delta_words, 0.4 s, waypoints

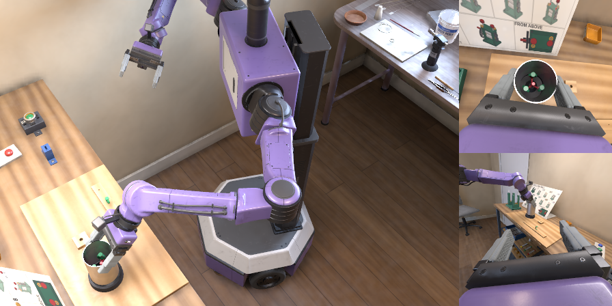R -268 1073 1198, -13 7 -99, -93 -35 10, 94. L -319 1172 637, -58 75 -33, -51 -1 86, 75. Base. Camera 2181, 1 77 64, 100 -1 0

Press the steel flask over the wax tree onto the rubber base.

R right 1 away 1 tipaway 0 L right 1 down 5 away 1 tipaway 0 close 10
